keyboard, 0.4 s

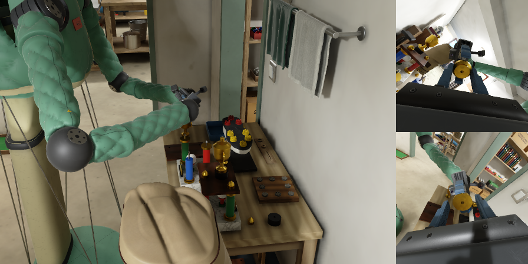R -46 659 1506, -2 29 96, 70 -68 22, 60. L -46 664 1525, 2 -29 -96, -71 -68 19, 40. Base. Camera 980, 0 46 89, 100 0 0

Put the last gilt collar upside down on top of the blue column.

R> w3 L> x38
